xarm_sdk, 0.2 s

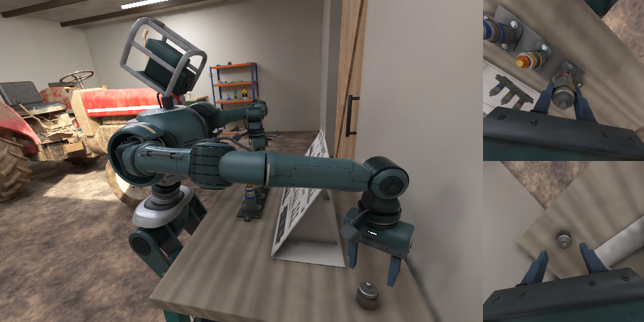R 634 -317 94, 2 0 -100, -88 47 -1, 62. L 296 170 123, 0 -1 -100, -42 91 -1, 38. Base. Camera 510 -735 495, -28 89 -35, 96 27 -9
right.set_servo_cartesian([634.0, -317.2, 94.1, -179.2, 0.4, -118.3])
right.set_gripper_position(477)
left.set_servo_cartesian([296.4, 170.3, 122.7, -179.6, -0.2, -155.2])
left.set_gripper_position(291)
base.move(0.0, 0.0, 0.0)

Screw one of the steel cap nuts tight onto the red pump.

right.set_servo_cartesian([634.0, -317.3, 94.2, -179.2, 0.4, -118.3])
left.set_servo_cartesian([296.4, 170.3, 117.7, -179.6, -0.2, -155.2])
left.set_gripper_position(254)
base.move(-0.3, 0.0, 0.0)
